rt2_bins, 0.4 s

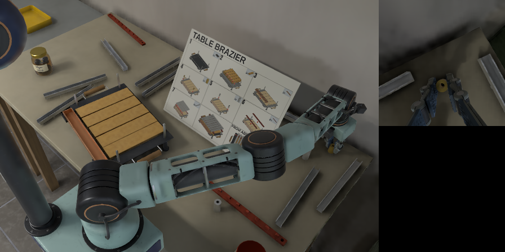R 765 -246 33, 33 -6 -94, -19 -98 0, 19. Base. Camera -160 -428 963, 51 47 -72, 68 -73 1

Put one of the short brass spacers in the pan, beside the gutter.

0 121 130 146 128 128 128 238 128 128 128
